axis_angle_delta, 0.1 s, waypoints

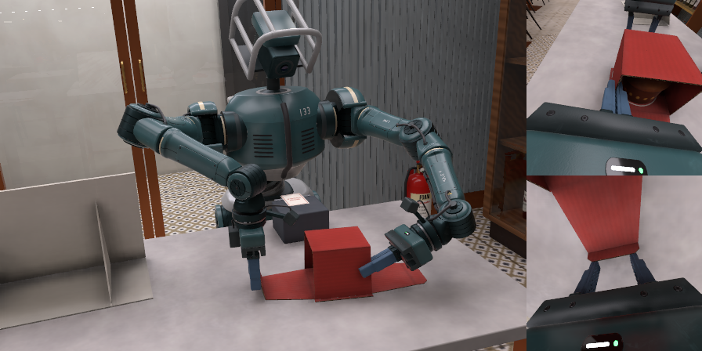R 521 -195 31, -1 1 -100, 99 -16 -1, 54. L 614 12 54, -9 -90 -42, -98 16 -13, 1. Base. Camera 1455 -385 571, -92 22 -32, 25 97 -6

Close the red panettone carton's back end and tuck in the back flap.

right position: 0.1 0.3 -1.5; rotation: -0.06 0.19 0.98 0.5
left position: 0.0 -0.1 -0.1; rotation: -0.15 -0.98 0.12 0.7; gripper: 0.0
base: 0.0 0.0 0.0
